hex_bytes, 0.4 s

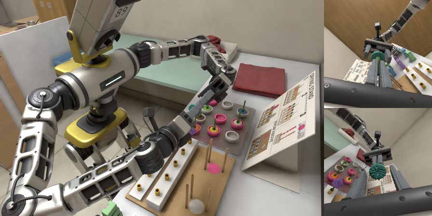R 75 393 501, 59 0 81, 46 -82 -34, 54. L 106 394 544, -59 0 -81, -46 82 33, 5. Base. Camera 1489, -2 60 80, 100 4 0

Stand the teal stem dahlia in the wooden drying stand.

7FE80283B80080080083180580283E800800800F37800800800
